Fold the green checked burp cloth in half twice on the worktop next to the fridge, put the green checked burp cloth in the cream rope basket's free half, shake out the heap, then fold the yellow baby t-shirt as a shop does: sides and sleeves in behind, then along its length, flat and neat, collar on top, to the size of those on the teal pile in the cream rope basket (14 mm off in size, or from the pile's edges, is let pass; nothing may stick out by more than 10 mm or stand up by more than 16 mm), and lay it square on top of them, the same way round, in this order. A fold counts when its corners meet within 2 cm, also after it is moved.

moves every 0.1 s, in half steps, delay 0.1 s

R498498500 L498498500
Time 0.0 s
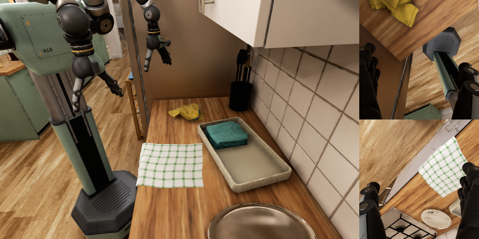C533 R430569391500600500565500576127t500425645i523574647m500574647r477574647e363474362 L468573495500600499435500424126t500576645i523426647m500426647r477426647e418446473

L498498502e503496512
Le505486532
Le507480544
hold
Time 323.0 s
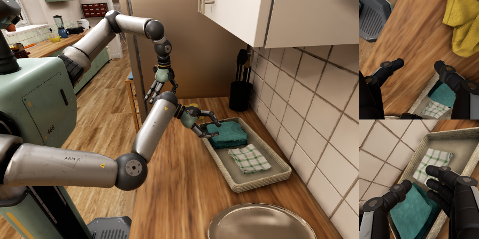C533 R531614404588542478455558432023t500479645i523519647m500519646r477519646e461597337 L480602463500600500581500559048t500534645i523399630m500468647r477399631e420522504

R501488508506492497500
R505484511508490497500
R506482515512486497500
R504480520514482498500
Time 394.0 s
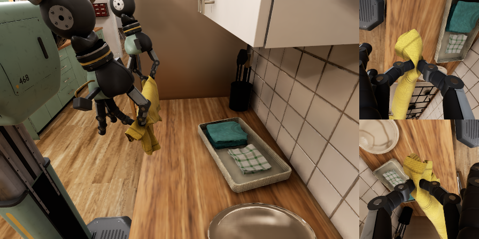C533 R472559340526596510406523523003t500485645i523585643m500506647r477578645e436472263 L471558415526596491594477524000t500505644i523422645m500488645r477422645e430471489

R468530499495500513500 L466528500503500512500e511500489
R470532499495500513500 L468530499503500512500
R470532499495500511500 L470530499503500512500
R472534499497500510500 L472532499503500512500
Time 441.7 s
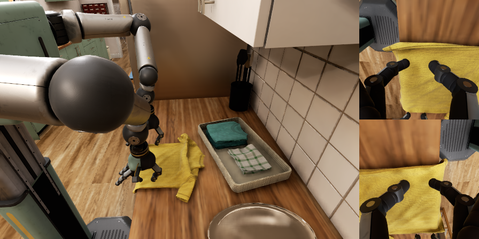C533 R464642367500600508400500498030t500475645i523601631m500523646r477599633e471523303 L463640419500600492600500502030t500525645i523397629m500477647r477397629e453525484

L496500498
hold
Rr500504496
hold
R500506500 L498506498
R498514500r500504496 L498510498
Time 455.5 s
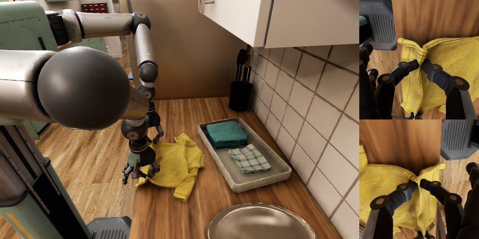C533 R465635367502600510400502498001t500489645i523578645m500507647r477589640e471520301 L466634417502600491600498502000t500512645i523423645m500494647r477423645e453524485

R513420495503500492500e492440479 L514420497497500492500e489448513
R511422493503500492500e489440477 L514422497497500492500
R511424491503500492500e487446471 L513422495497500492500
R513424491505500489500e483450472 L513424491497500490500
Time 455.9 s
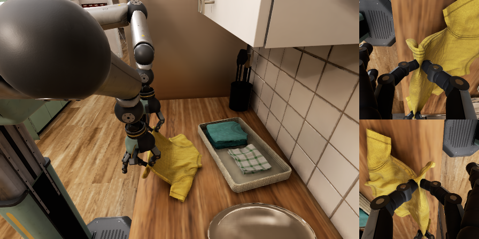C533 R469618366508599512400508498001t500489645i523578645m500507647r477589640e469508296 L469617417508599488600492502000t500512645i523423645m500494647r477423645e450513488

R513426491505500489500e481452472 L513426491497500490500
R513428491503500492500e481456472 L515426490497500490500
R515428492503500490500e479456476 L517428492497498490500
R517430492503502488500e478454478 L519430494497498488500
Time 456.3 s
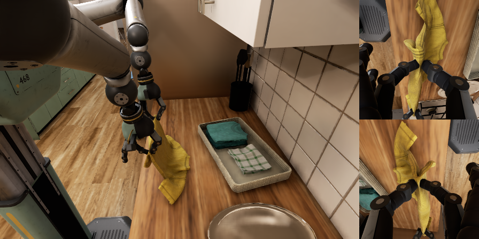C533 R472602364515598515401515499001t500489645i523578645m500507647r477589640e465497289 L472600415515598486599485502000t500512645i523423645m500494647r477423645e446504491

R517430492505502487500 L519430494497500486500
R521430494505500487500 L519430494497500486500
R521432494502500486500 L521432492498500486500
R523432491502500486500 L525432491498498486500
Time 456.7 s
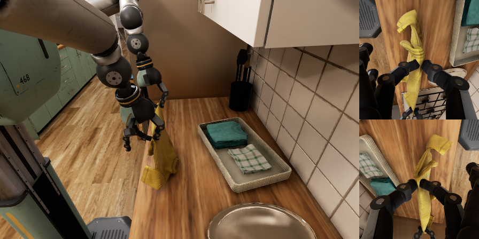C533 R477587363524595518403525500001t500489645i523578645m500507647r477589640e460488284 L477585414525595483597476504000t500512645i523423645m500494647r477423645e442496493

R525434493504502485500 L527434493497498486500
R527436493504502485500e474470481 L529434493496500484500
R527438493502500486500e474470483 L528436495498500484500
R528440495502500486500e478476482 L528438495498500486500
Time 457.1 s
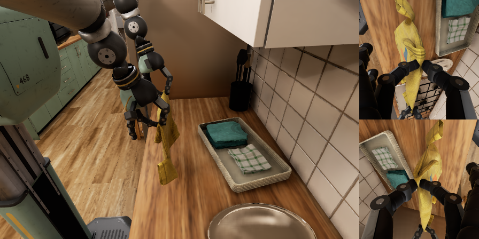C533 R484572362535592520406535502001t500489645i523578645m500507647r477589640e454481279 L484571412535592481594465505000t500512645i523423645m500495646r477423645e439491494

R526446495503502488500e482484484 L526446495497498488500
R522454496503502490500e485488488 L523456493497498488500
R518466496503500492500e487492489 L520466496499500490500
R512476497501500494500 L514476497499500494500
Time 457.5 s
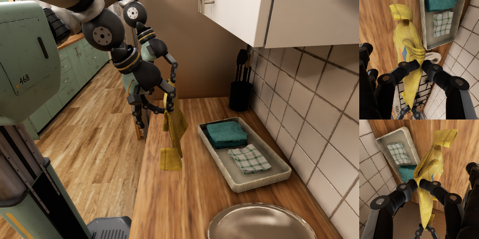C533 R489562361543588522410543503001t500489645i523578645m500507647r477589640e449476276 L490560411543588480590457506000t500513645i523423645m500495646r477423645e436486494

R506484497502500496500 L506484497500500496500
hold
hold
hold
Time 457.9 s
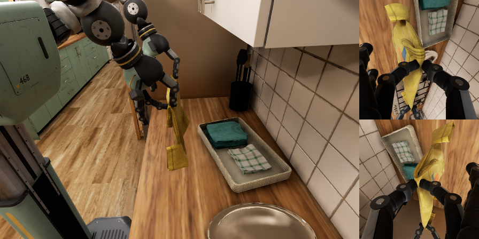C533 R491559360545587522411545504001t500489645i523578645m500507647r477589640e448475274 L492557411545587480589455506000t500513645i523423645m500495646r477423645e436485494

hold
hold
R496500500 L498500500
hold
